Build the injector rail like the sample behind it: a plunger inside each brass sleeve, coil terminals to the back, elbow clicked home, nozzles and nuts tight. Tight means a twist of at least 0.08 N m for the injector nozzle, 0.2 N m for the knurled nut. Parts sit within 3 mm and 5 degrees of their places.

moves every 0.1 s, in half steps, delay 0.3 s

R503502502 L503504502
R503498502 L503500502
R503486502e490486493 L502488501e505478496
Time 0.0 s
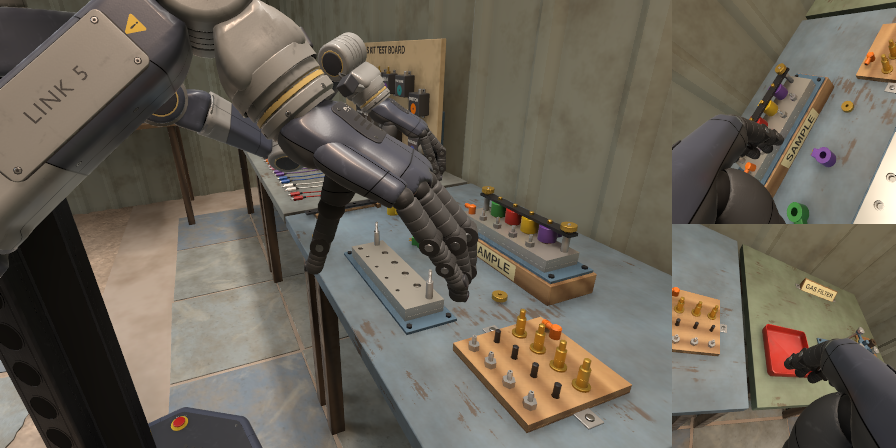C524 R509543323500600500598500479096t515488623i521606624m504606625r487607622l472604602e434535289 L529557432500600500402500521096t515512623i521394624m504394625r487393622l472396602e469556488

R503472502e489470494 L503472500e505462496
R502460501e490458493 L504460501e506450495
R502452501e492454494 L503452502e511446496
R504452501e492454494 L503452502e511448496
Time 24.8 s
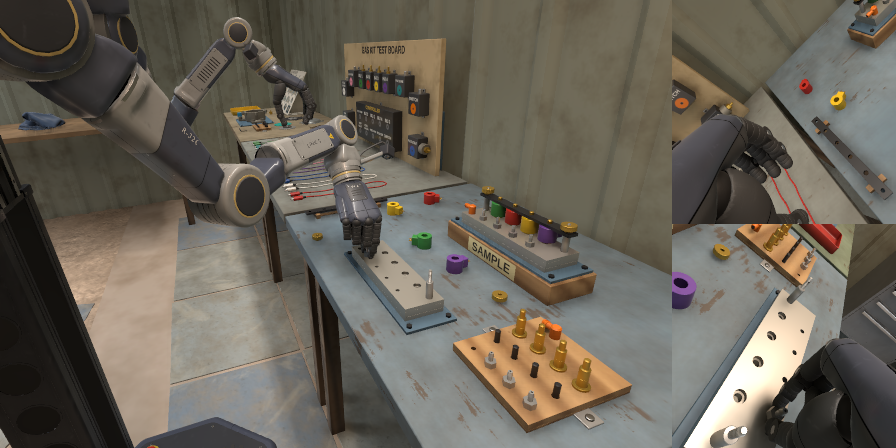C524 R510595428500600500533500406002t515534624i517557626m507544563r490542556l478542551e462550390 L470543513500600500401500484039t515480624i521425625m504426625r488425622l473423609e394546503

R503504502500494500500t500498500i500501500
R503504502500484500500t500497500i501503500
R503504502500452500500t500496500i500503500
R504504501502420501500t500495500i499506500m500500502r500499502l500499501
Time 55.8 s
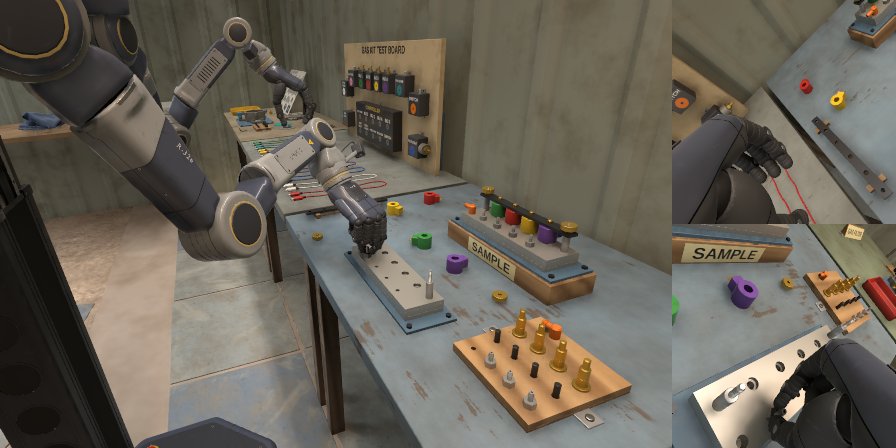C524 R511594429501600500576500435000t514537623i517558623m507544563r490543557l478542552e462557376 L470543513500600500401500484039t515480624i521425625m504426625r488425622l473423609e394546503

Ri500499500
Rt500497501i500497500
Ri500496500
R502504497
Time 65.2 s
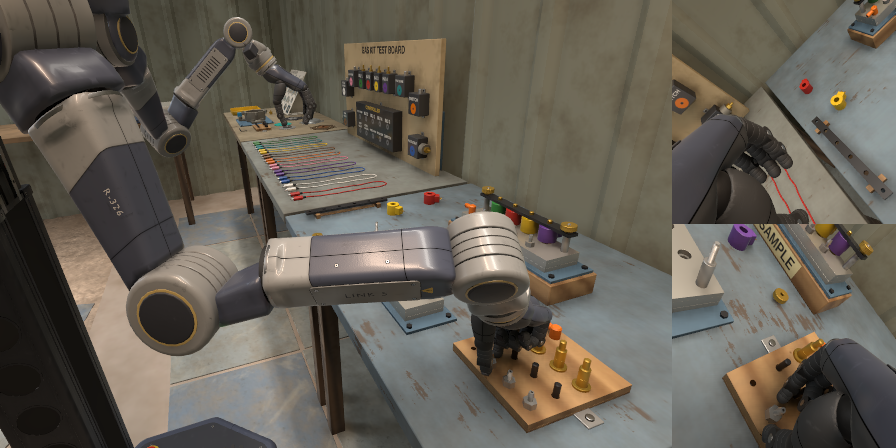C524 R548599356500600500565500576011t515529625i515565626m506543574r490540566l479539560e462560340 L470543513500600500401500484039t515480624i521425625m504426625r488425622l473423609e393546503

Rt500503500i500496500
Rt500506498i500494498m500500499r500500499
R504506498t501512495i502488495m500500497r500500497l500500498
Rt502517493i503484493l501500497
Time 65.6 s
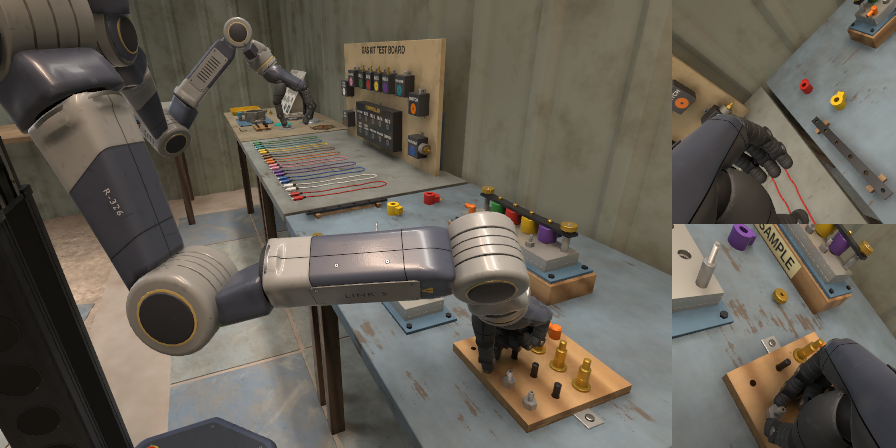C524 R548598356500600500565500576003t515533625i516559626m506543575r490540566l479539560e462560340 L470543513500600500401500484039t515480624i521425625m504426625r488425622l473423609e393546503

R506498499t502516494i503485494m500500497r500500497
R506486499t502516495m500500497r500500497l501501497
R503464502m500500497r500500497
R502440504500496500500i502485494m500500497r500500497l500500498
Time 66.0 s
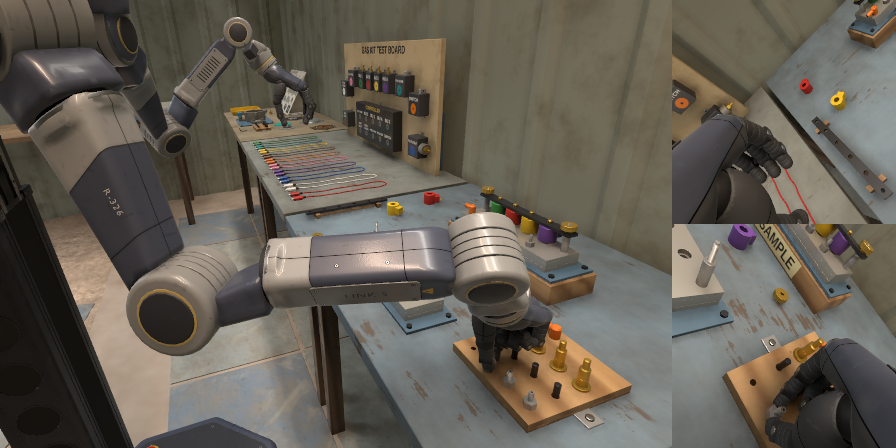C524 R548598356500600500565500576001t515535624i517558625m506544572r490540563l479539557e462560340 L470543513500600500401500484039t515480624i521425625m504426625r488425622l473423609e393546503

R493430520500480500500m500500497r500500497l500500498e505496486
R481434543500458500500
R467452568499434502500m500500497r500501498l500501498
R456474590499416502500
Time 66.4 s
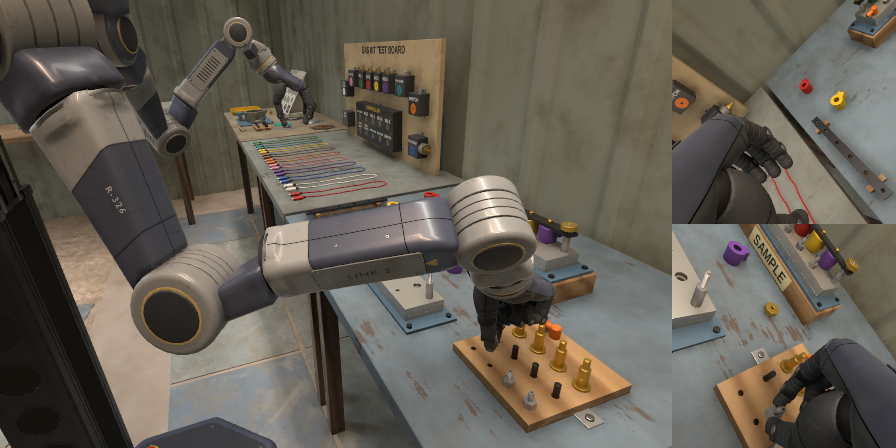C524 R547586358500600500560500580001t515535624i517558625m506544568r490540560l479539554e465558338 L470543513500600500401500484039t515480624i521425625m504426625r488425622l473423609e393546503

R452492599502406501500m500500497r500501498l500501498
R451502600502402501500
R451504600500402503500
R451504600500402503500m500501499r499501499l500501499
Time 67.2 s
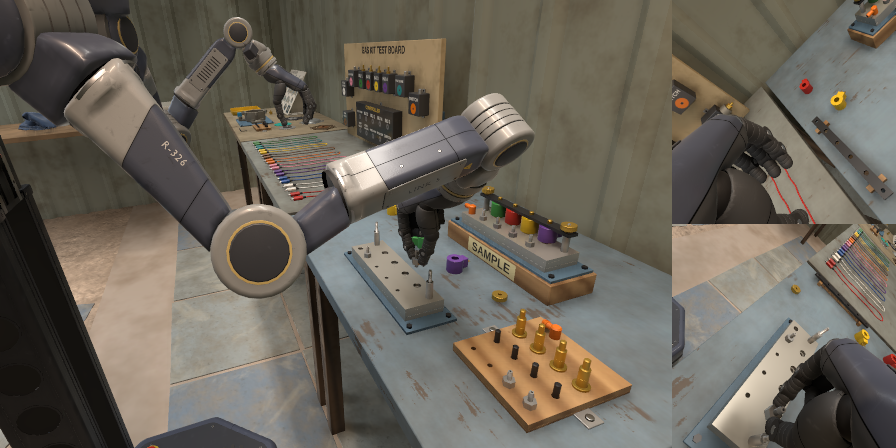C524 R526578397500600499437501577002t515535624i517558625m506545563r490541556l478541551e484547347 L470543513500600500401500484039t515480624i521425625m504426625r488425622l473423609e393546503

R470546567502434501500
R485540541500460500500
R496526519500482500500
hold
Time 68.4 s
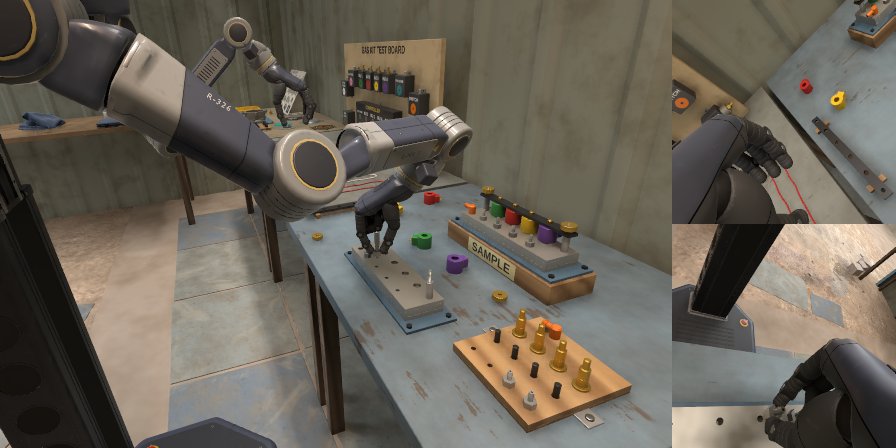C524 R514589418500600500402500518002t516535624i517558625m506545563r490543556l478542551e491538367 L470543514500600500401500484039t515480624i521425625m504426625r488425622l473423609e393546503

R506516502
R506516502
R506516502
R509514502
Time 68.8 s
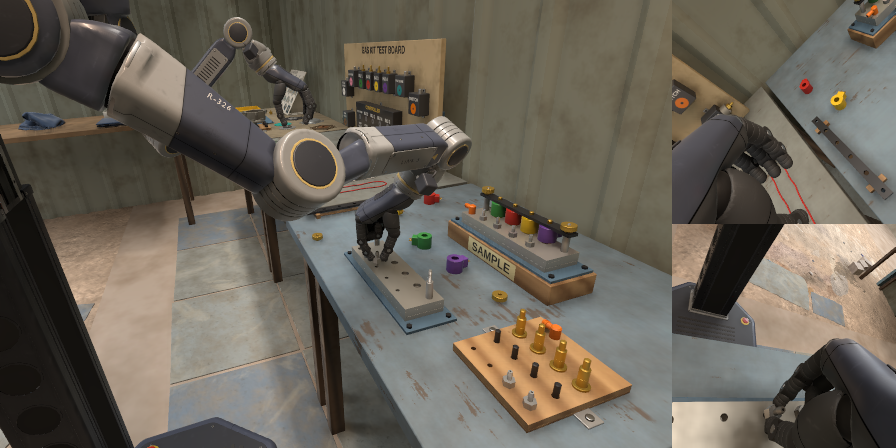C524 R515592419500600500402500518002t516535624i517558625m506545563r490543556l478542551e490538368 L470543514500600500401500484039t515480624i521425625m504426625r488425622l473423609e393546503

hold
hold
hold
R507506500502546501500
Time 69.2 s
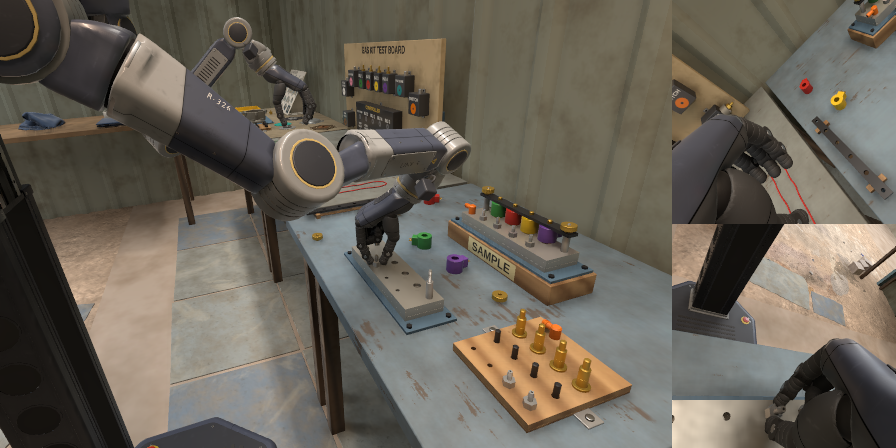C524 R514594419500600500402500518001t516536624i517559625m506545563r490543556l478542551e490538369 L470543514500600500401500484039t515480624i521425625m504426625r488425622l473423609e393546503

R506506499500592500500e446576415
R507506498500610500500
R505506496502612501500
R504506498502614501500
R506506499500614500500
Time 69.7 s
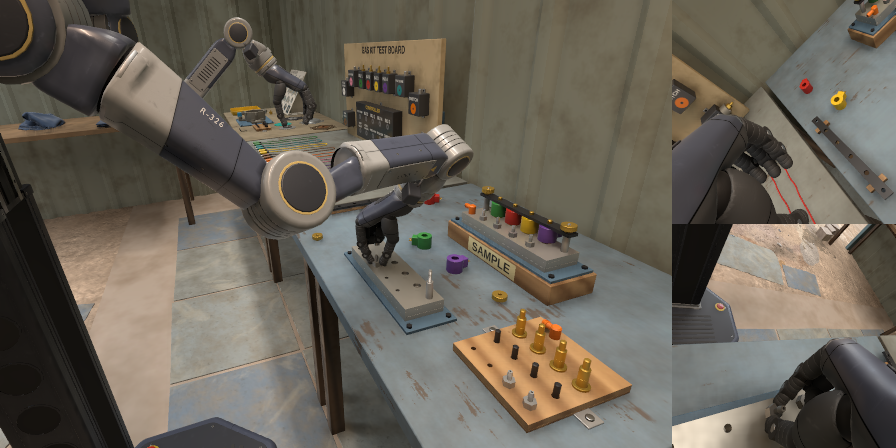C524 R515594419500600499418501558001t515536624i517559625m506545563r490543556l478542551e483548357 L470543514500600500401500484039t515480624i521425625m504426625r488425622l473423609e393546503

R504504498500612500500
R504504498500612500500
R504506498500610500500
R503504500500608500500
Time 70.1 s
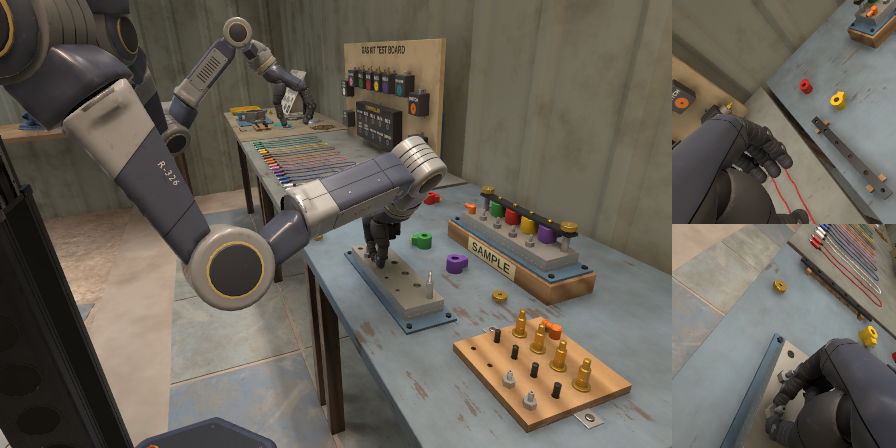C524 R515594418500600499489501599001t515535624i517559625m506545563r490543556l478542551e461561351 L470543513500600500401500484039t515480624i521425625m504426625r488425622l473423609e393546503

R503504500501606498500
R503504500501604498500e437510515
R503504500500602500500t504516495e459506525
R503506500500604500500
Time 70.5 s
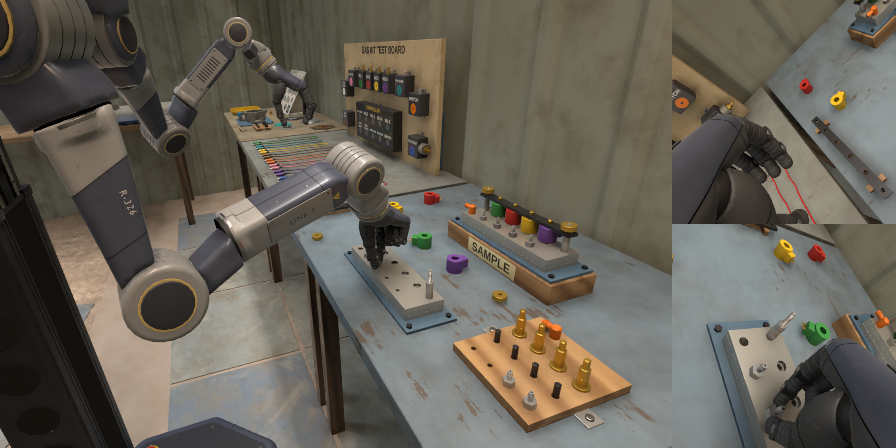C524 R515594418499600499564501577001t515535624i517559625m506545563r490543556l478542551e445566351 L470543513500600500401500484039t515480624i521425625m504426625r488425622l473423609e394546503

R503506500498606499500e511496533
R503504502498608499500
R503504502500612500500
R504506501500614500500
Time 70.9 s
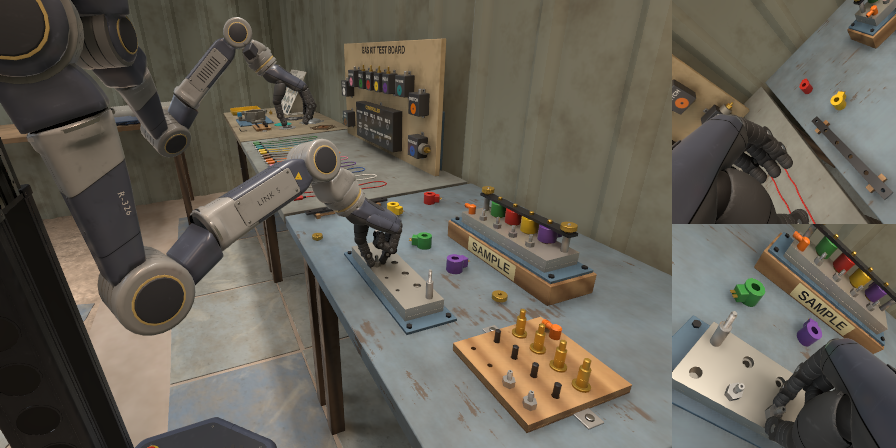C524 R514594418499600500599501510002t516535625i517558625m506545563r490543556l478542551e444566359 L470543514500600500401500484039t515480624i521425625m504426625r488425622l473423609e394546503

R503506502497612500500
R505504504497612500500
R505504504500588500500
R503504502500544500500
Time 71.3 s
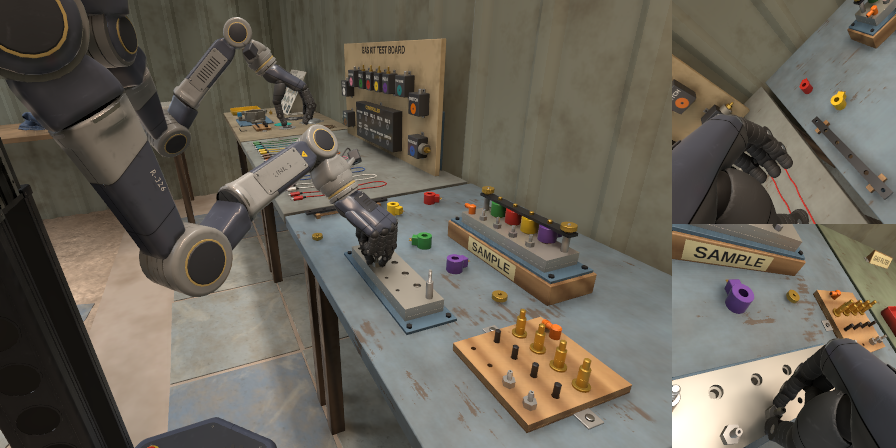C524 R514594418500600501575501434002t515534625i517558625m506545563r490543556l478542551e455560375 L470543514500600500401500484039t515480624i521425625m504426625r488425622l473423609e394546503

R504504501
hold
Rt506517494i501486495
Rt503509498i501493498
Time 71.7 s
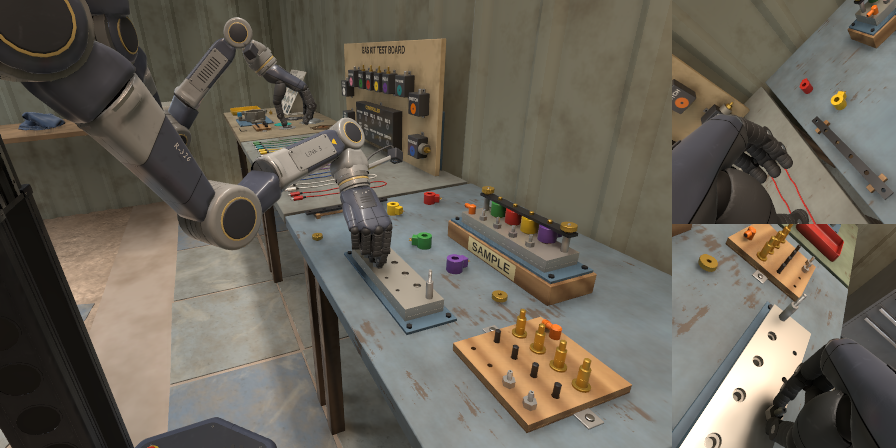C524 R514594418500600500534500406002t515535625i517558625m506545563r490543556l478542551e460555384 L470543514500600500401500484039t515480624i521425625m504426625r488425622l473423609e394546503

R506506502499498502500t499500500i501500500
R506506502499494502500t499498500i501501500
R506506502500492500500t499497500i500502500
R504506501500470500500t500497500i499503500
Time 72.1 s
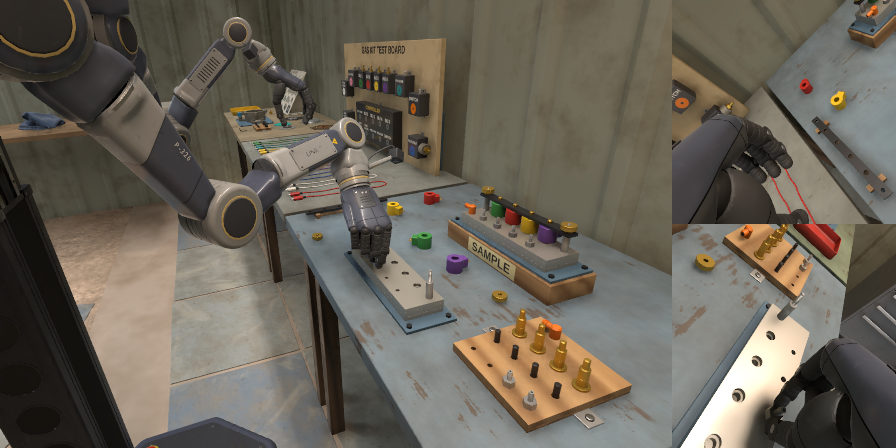C524 R514594418500600500534500406002t516534625i516558625m506545563r490543556l478542551e460554384 L470543514500600500401500484039t515480624i521425625m504426625r488425622l473423609e394546503

R506504499500434500500t500495500i499505500m500500502r500499502l500499501
R506504499500408500500t501497500i499504500m500499505r500500504l501497503
R504504501500396500500m500499504r500499504l501498505
R503504502500390500500i499501500m500499507
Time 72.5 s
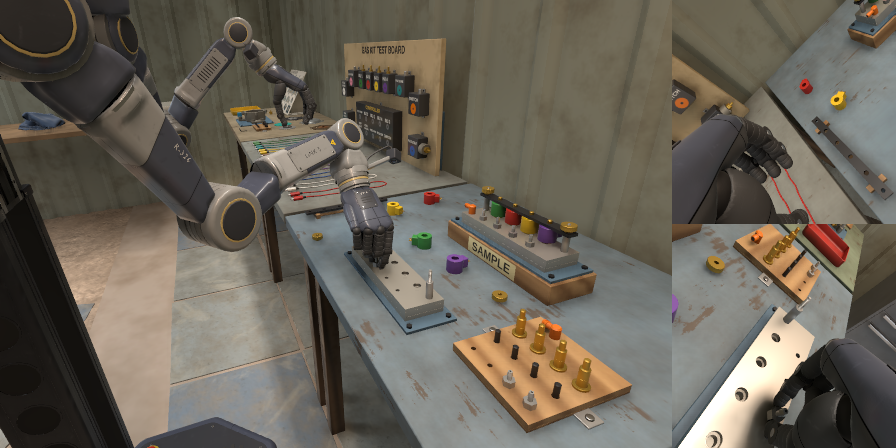C524 R515595418500600500550500413007t514531625i516561625m506545563r490543556l478542551e457558379 L470543514500600500401500484039t515480624i521425625m504426625r488425622l473423609e394546503

R503504502500388500500r500497504
R503504502500392500500m500500505r500498505l500501503
R503502500500398500500l500500503
R503502500502402501500m500500502
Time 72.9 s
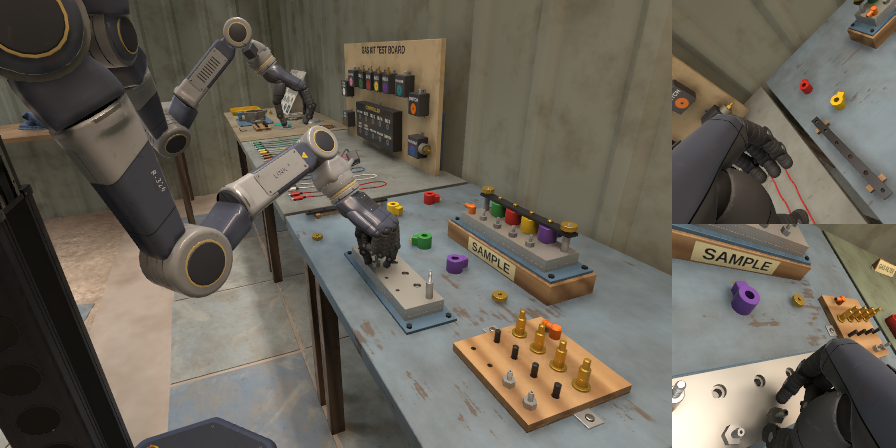C524 R515595418499600500597500475011t515528625i515565625m507543569r490542561l479539555e447565362 L470543513500600500401500484039t515480624i521425625m504426625r488425622l473423609e394546503

R504504501503404500500r500500501e480504470
R504506501501404498500r500500501l500500501e503500472
R504506501500398500500e528496476
R503506500500390500500
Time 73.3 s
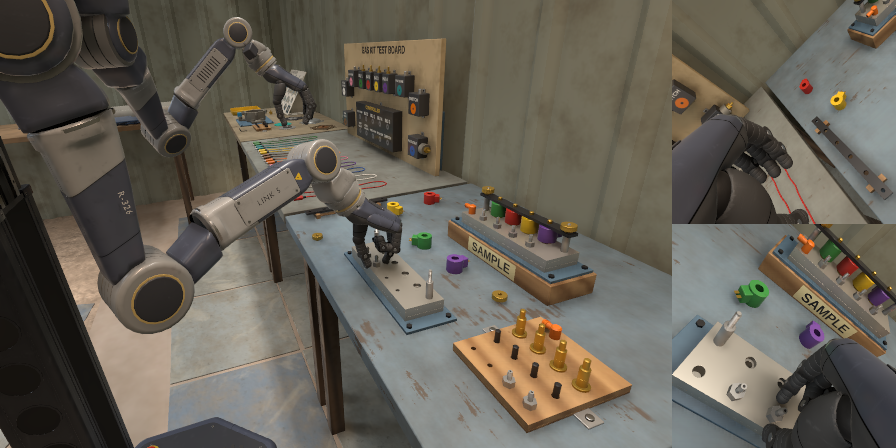C524 R514594418499600500587501549011t515528625i515565625m507543573r490540565l478539558e442567354 L470543513500600500401500484039t515480624i521425625m504426625r488425622l473423609e394546503

R504506498500388500500
R503506500500388503500
R503504500500388503500
R503504500499386502500
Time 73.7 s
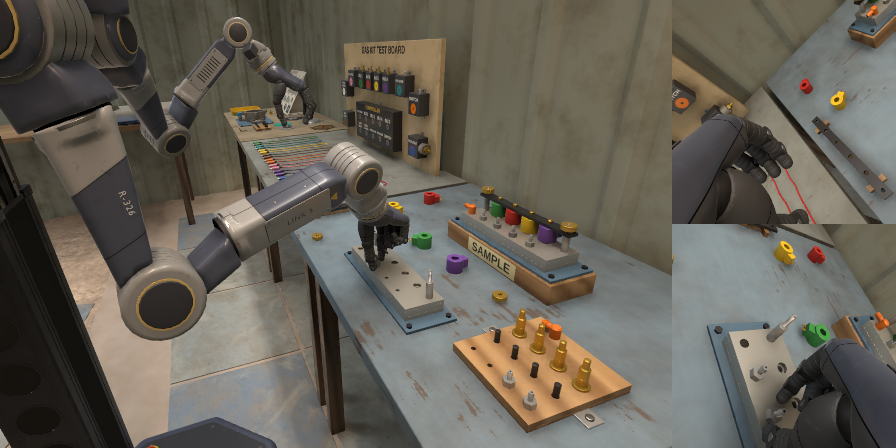C524 R514594418501600500528500596011t515528625i515565625m507543574r490540566l478539559e455564352 L470543513500600500401500484039t515480624i521425625m504426625r488425622l473423609e394546503

R503506500499386502500
R506504499499388502500
R507504500500390500500
R507504500502394501500
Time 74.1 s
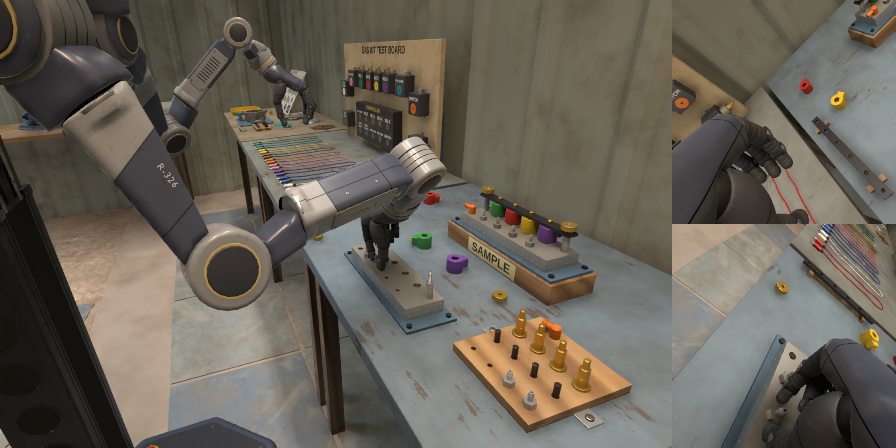C524 R514594418500600500447500585011t515528625i515565625m507543574r490540566l478539559e477553356 L470543513500600500401500484039t515480624i521425625m504426625r488425622l473423609e393546503

R507506500502430501500
R507506500500474500500
hold
hold
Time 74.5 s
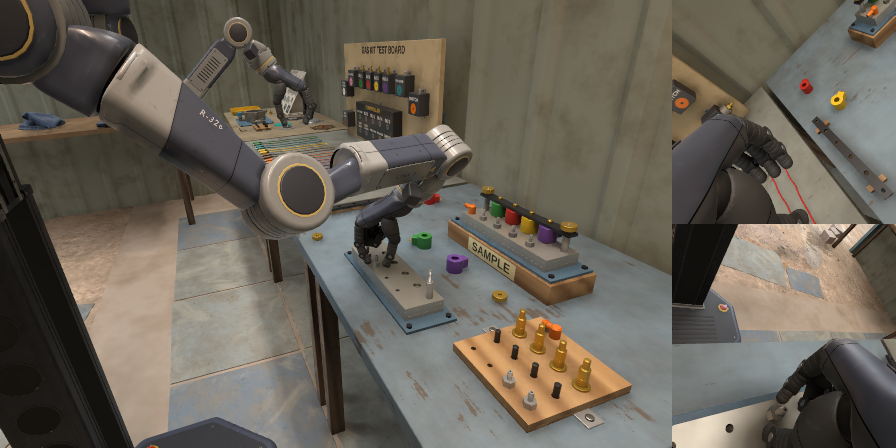C524 R514594418500600500403500523011t515528625i515565625m507543574r490540566l478539559e489539368 L470543514500600500401500484039t515480624i521425625m504426625r488425622l473423609e393546503

Rt500505500i500497500
Rt500507499i500495500
hold
Rt500506500i501495500
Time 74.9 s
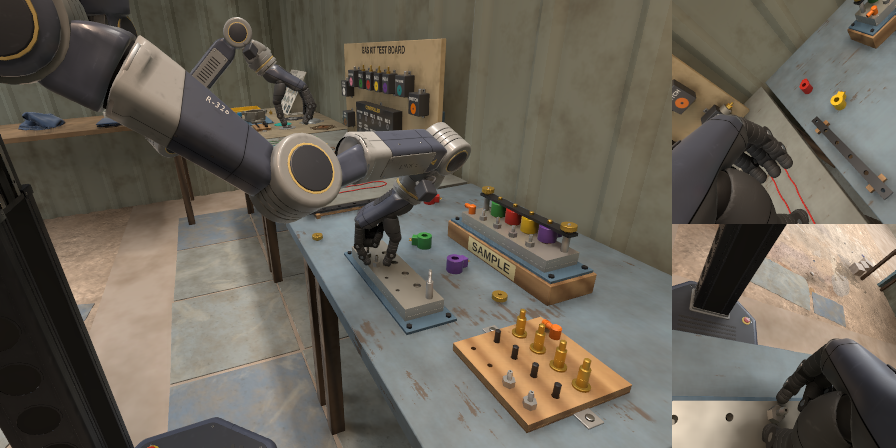C524 R514594418500600500402500518011t515528625i515565625m507543574r490540566l478539559e489539368 L470543513500600500401500484039t515480624i521425625m504426625r488425622l473423609e393546503

Rt500499500i501495500
Rt500503499i501495499
Rt501509496i502490496m500500498r500500497l501500498
Rt501516494i502485494m500500497
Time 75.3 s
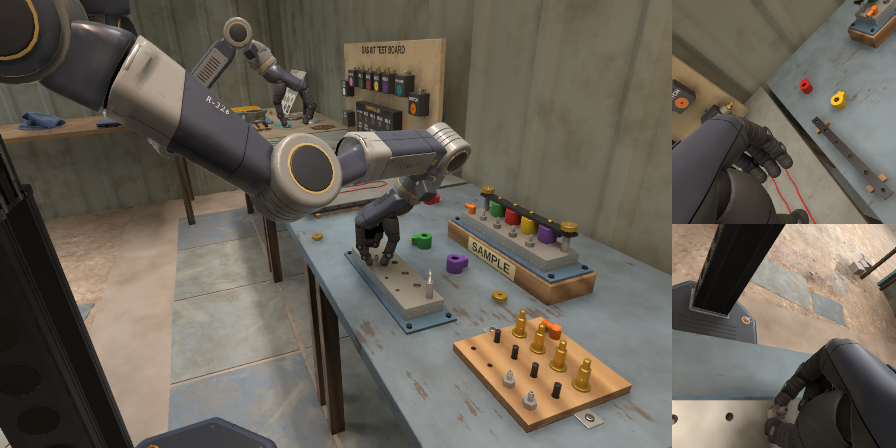C524 R514594418500600500402500518003t515534625i516560626m507543574r490540566l478539559e489539368 L470543514500600500401500484039t515480624i521425625m504426625r488425622l473423609e393546503

R509506502500504500500m500500497r500500497l501501497
R506506502500542500500m500500497r500500497
R504504501500584500500i503485495m500500497r500500497l501500498
R504504501502606501500m500500497r500500497l500500498e424582421
R504504501502612501500m500500497r500500497l500500498
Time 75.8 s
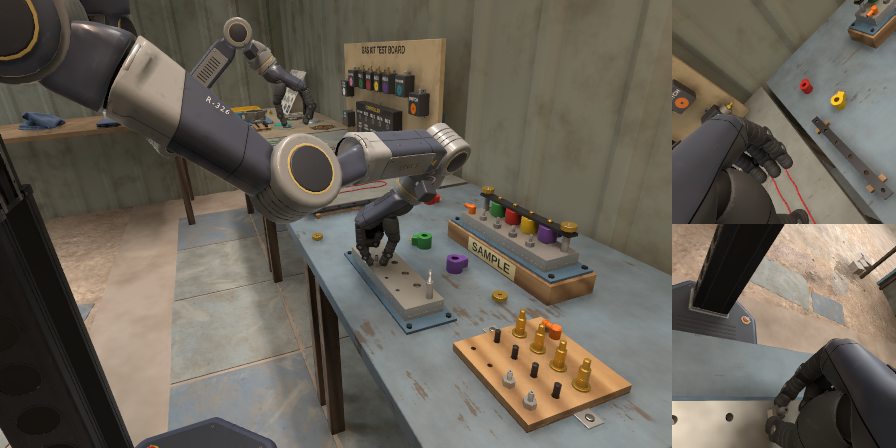C524 R514594418501600500403501523001t515535624i516559625m507543571r490540563l479540557e488541366 L470543514500600500401500484039t515480624i521425625m504426625r488425622l473423609e393546503

R504504501502612501500
R506504502500612500500t503515495m500500497r500501497l500501498
R506504502499610502500
R504504501500610500500t504515495m500500497l500501498
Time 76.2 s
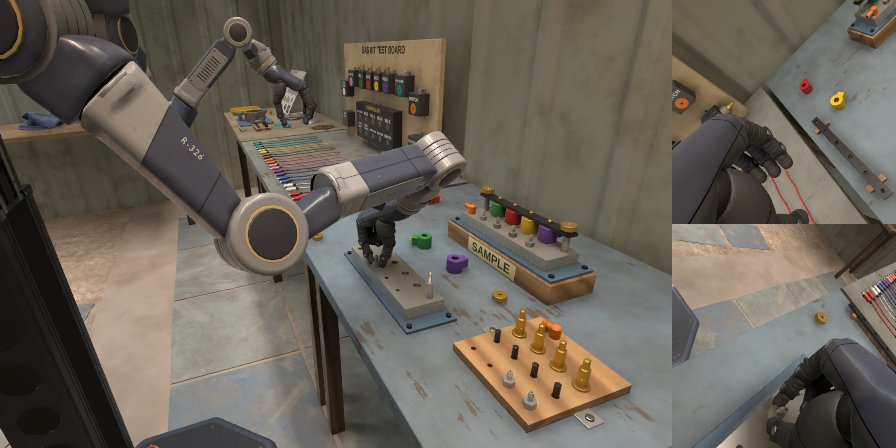C524 R514594418500600500448500585001t514535624i517558625m507543567r490540560l479540554e471556353 L470543513500600500401500484039t515480624i521425625m504426625r488425622l473423609e393546503

R506504499500612500500
R504504501500610500500m500501498r499501499
R506504502500606500500e421514509
R504504501500604500500
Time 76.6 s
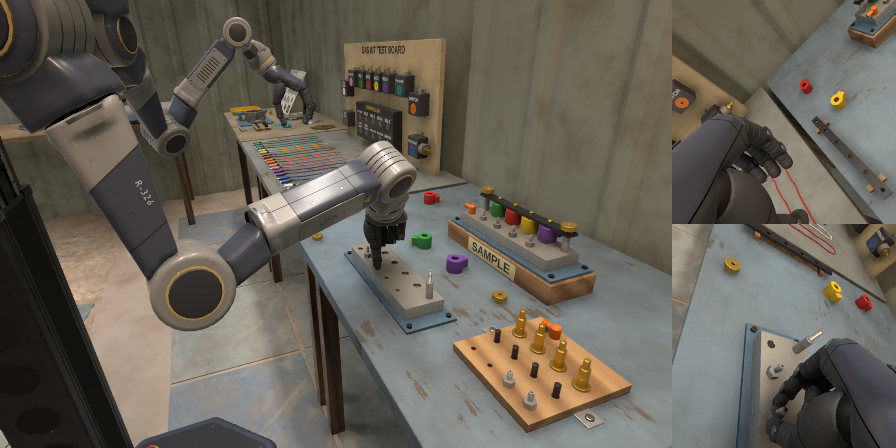C524 R514595418500600500529500596001t515535624i517558625m507544564r490541557l478541552e450565352 L470543514500600500401500484039t515480624i521425625m504426625r488425622l473423609e393546503

R504504501500602500500t504515495i501487495m500501500r500501499l500501499e467504518
R504504501500602500500
R504504501497604500500
R506504499497608500500e531490553
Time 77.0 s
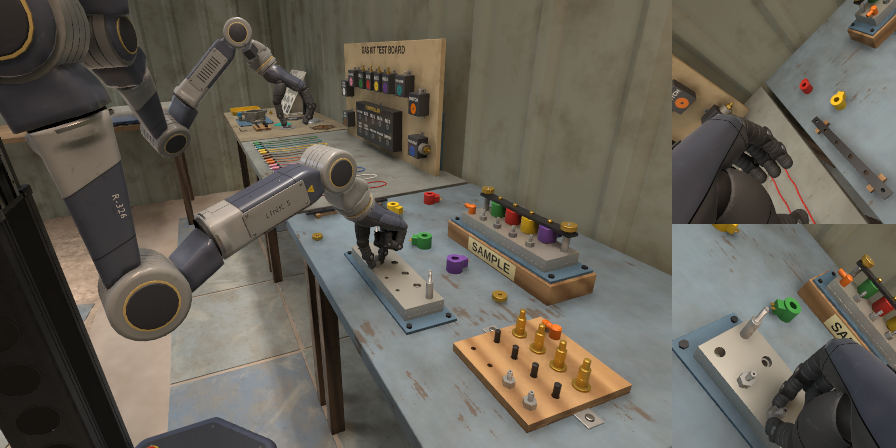C524 R514594418499600500588500547002t515534624i517558625m507545563r490542557l478541552e441567355 L470543513500600500401500484039t515480624i521425625m504426625r488425622l473423609e394546503

R504504501499612502500
R504504501499614502500
R504504501499612502500
R504504501499612502500
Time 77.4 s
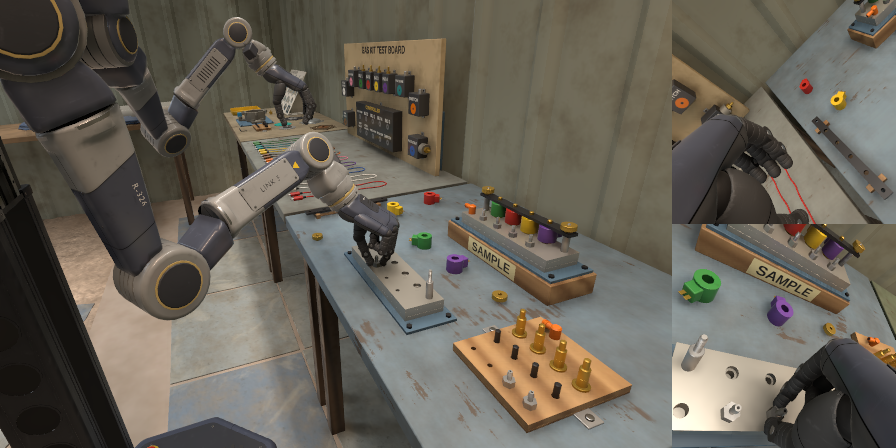C524 R515595418500600501595500470003t516534624i516557625m507545563r490542556l478542551e449564367 L470543514500600500401500484039t515480624i521425625m504426625r488425622l473423609e394546503

R504504501498588503500
R504502501498544503500
hold
hold
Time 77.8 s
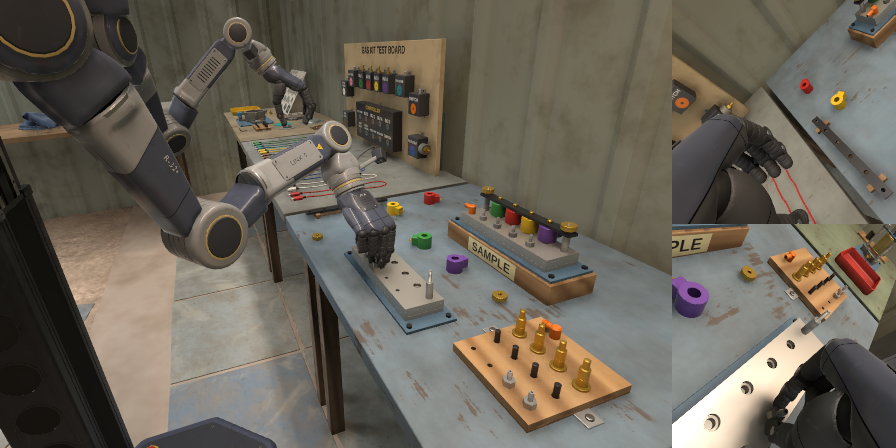C524 R514595418501600501544501410003t515534624i516557625m507545563r490542556l478542551e458555384 L470543514500600500401500484039t515480624i521425625m504426625r488425622l473423609e394546503

R504504501499498502500t503512497i501491497r500501500
R506504502499496502500t501504499i500497499r500501500
R504504501499494502500t500499500i500501500r500499500
R504504501499484502500t500498500i500502500r500499500
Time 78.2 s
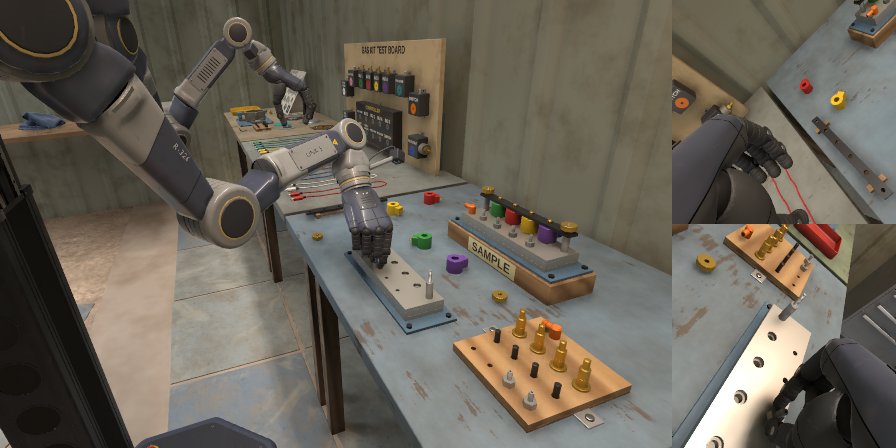C524 R514595418501600500534500406003t515534624i516557625m507545563r490542556l478542551e459555385 L470543513500600500401500484039t515480624i521425625m504426625r488425622l473423609e394546503

R504504501500452503500t500497500i500503500
R503504502500420503500t501497500i500504500
R502504501499400502500
R502504501500392500500
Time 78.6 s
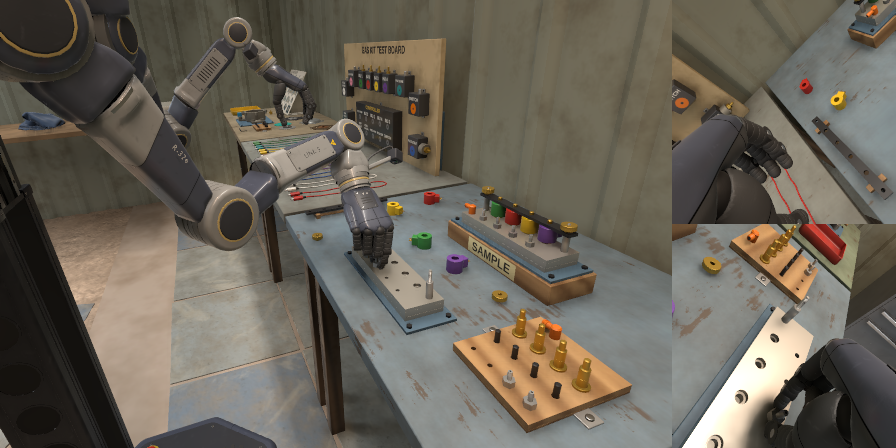C524 R515594418501600500544500410006t514531624i516559625m507545563r490542556l478542551e457557381 L470543514500600500401500484039t515480624i521425625m504426625r488425622l473423609e394546503

R502504501500388500500t500501500i500502500m500500502r500499502l500499501
R500504503500390500500i499502500m500498504r500500503l500498503
R503502502500396500500m500499503r500499503l501497505
R504502501501400498500t499500500i499501500m500499506r500499506l501499503
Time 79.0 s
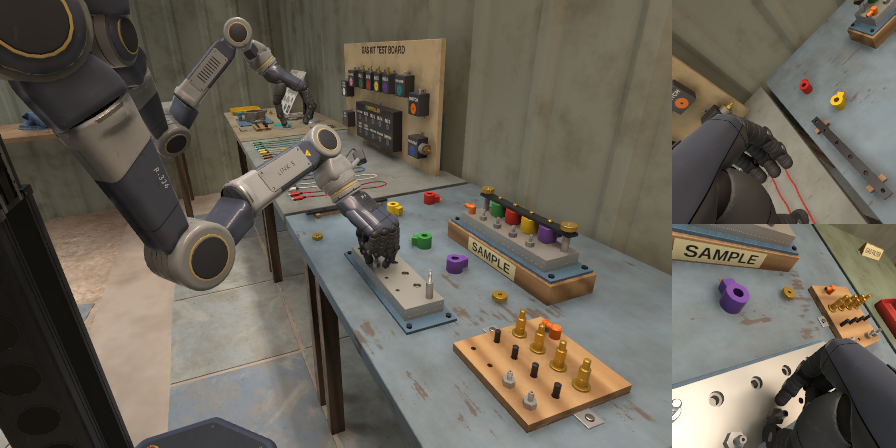C524 R515595418499600500593501464010t515528624i516562625m507545563r490542556l478542551e447565364 L470543513500600500401500484039t515480624i521425625m504426625r488425622l473423609e394546503

R504504501501404498500t500499500l501498503
R504504501500406500500r500500504l501499503
R504504501502404501500m499500502r500501503e511498486
R504506501502400501500m499500502r500500502
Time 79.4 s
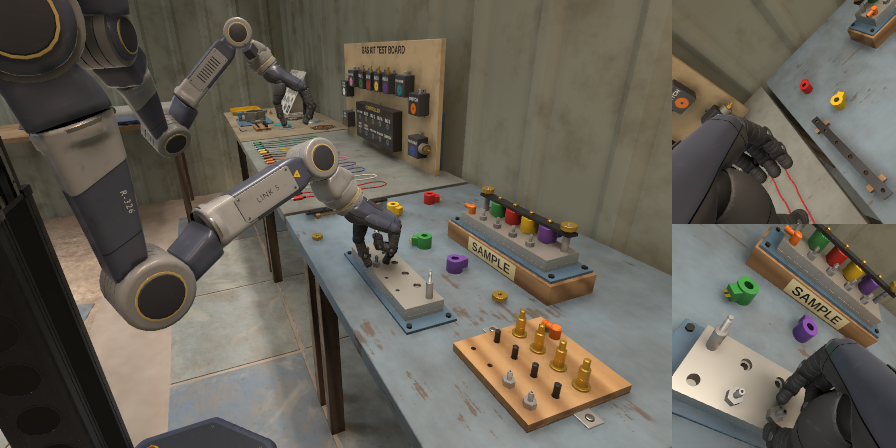C524 R515594418500600500592500540010t515529624i515564625m507544568r490540561l478540555e440567356 L470543514500600500401500484039t515480624i521425625m504426625r488425622l473423609e394546503

R504506498500396500500r500500502l500500502
R503504500500390500500m500500502
R503504500500388500500m500500502
R503504500500388500500m500500502
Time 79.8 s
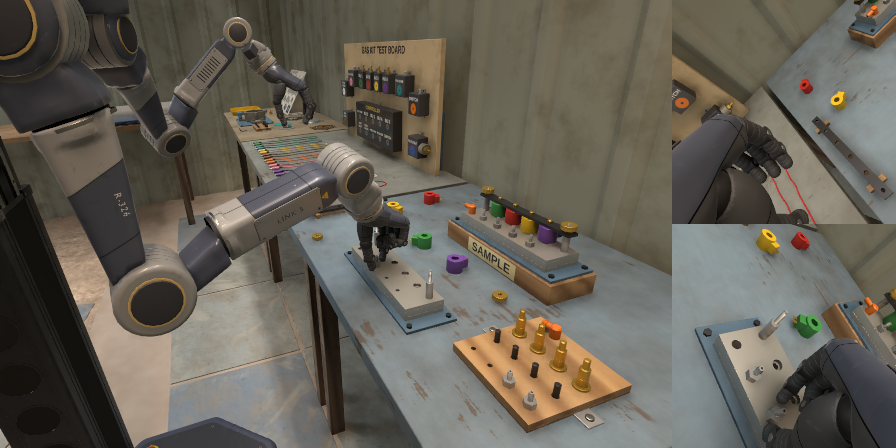C524 R515595418500600500542500591011t515528624i515565625m506543571r490540565l479539558e449565356 L470543513500600500401500484039t515480624i521425625m504426625r488425622l473423609e394546503

R503504500499388502500
R503504500499388502500
R504504501500388500500
R506506502502388501500
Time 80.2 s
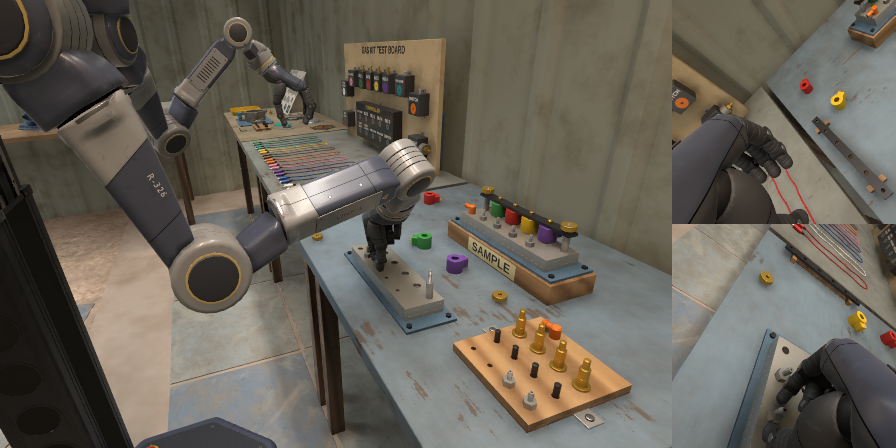C524 R514595418501600500461500592011t515528624i515565625m506543573r490540566l479539559e470557360 L470543514500600500401500484039t515480624i521425625m504426625r488425622l473423609e393546503

R507506500500402503500
R507506500499444502500
hold
hold
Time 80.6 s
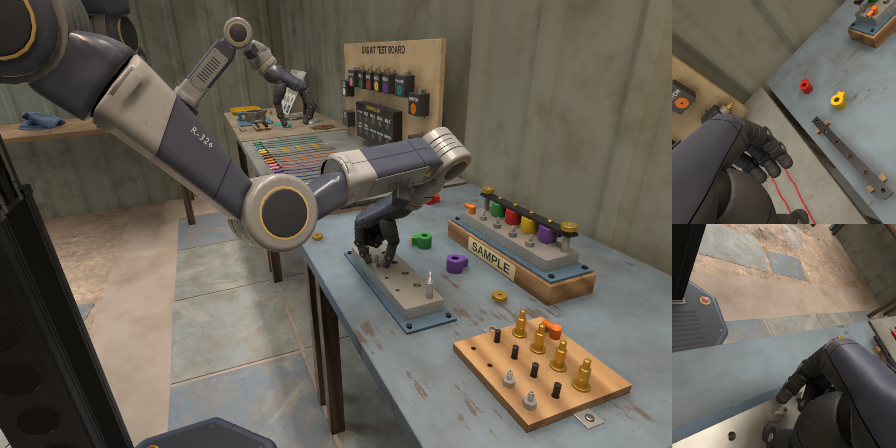C524 R514594418500600500406500533011t515528624i515565625m506543574r490540566l479539559e486542370 L470543514500600500401500484039t515480624i521425625m504426625r488425622l473423609e393546503

hold
Rt500505500i501496500
R508506503
Rt500505500i500496500
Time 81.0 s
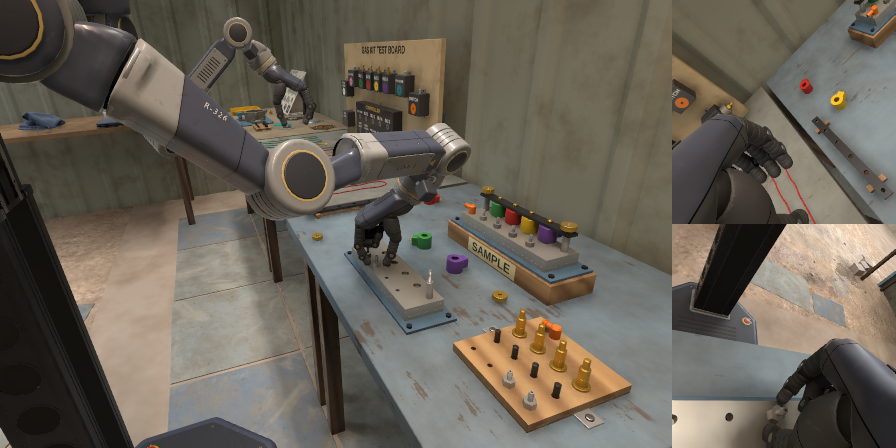C524 R514594418500600500402500518011t515528624i515565625m506543574r490540566l479539559e487540371 L470543513500600500401500484039t515480624i521425625m504426625r488425622l473423609e393546503

Rt500505500i500496500
Rt500505500i500496500
Rt500501500i500499500
Rt500507498i501494498m500500499r500500499
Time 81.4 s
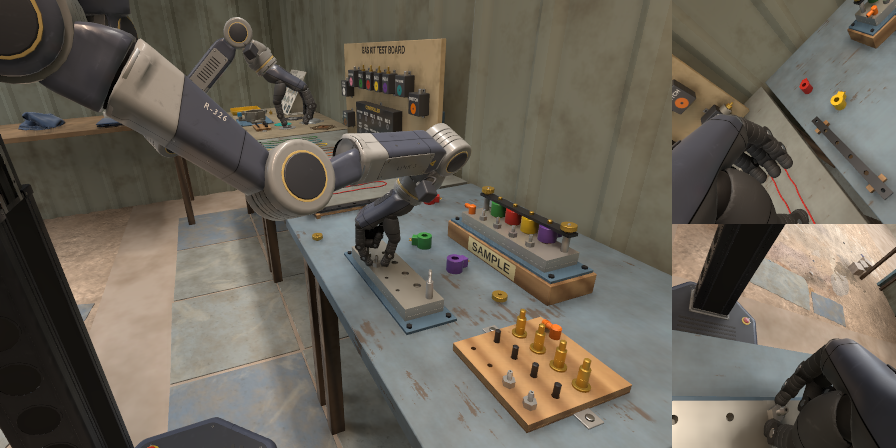C524 R514594418500600500402500518004t515533625i516561625m506543574r490540566l479539559e487540371 L470543514500600500401500484039t515480624i521425625m504426625r488425622l473423609e393546503

Rt501512495i502488495m500500497r500500497l501501498
R506506502500512500500t501516494i502485494
R506506502500554500500m500500497r500500497l501500497
R504504501502594501500t502516495i503486495m500500497r500500497l500500497
R504504501502610501500m500500497
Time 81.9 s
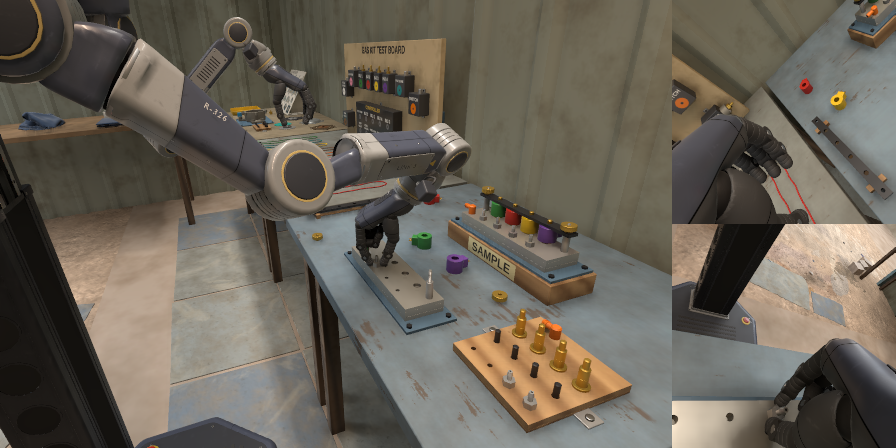C524 R514595418500600500402500519001t515535624i516559625m506543572r490541564l479539558e487541371 L470543514500600500401500484039t515480624i521425625m504426625r488425622l473423609e393546503

R504504501500612500500i502486495m500500497r500500497l500500498
R504504501500610500500m500500497r500500497l500501498
R504504501500610500500
R506504502500612500500m500500497r500501497l500501498
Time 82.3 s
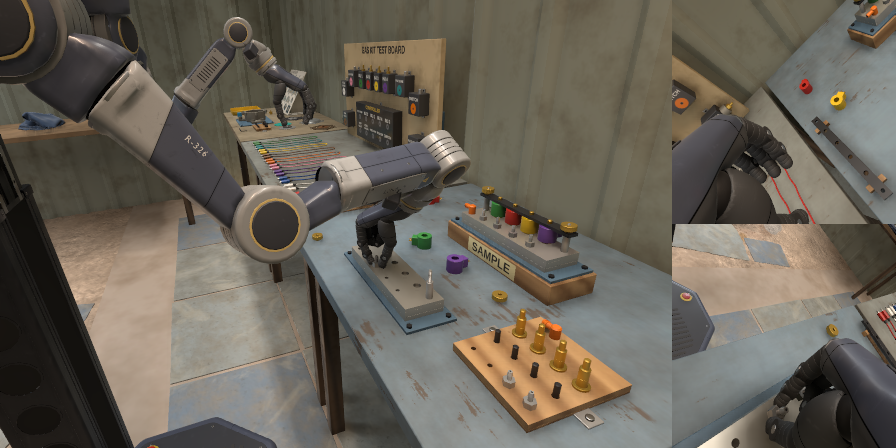C524 R514595418500600500436500577001t515535624i517559625m506544569r490540561l479539555e472556361 L470543513500600500401500484039t515480624i521425625m504426625r488425622l473423609e393546503

R506504502500610500500
R506504502500608500500m500500497l500501498
R506504502500606500500m500501498r499501499
R504502501500600500500
